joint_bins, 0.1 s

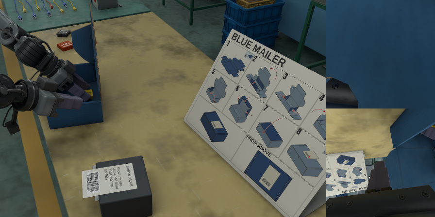R joints 33 20 -21 68 -48 -18 26, 684 -126 996, 57 60 -56, -72 69 0, 0. L joints 35 13 -61 66 4 -61 71, 637 105 873, 62 17 -76, -27 96 0, 54. Torso joints 557. Base. Camera 928 -792 1489, -3 80 -60, 100 4 0

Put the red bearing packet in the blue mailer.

128 128 128 127 128 128 128 0 129 134 130 145 121 116 132 147 129 128 128 128
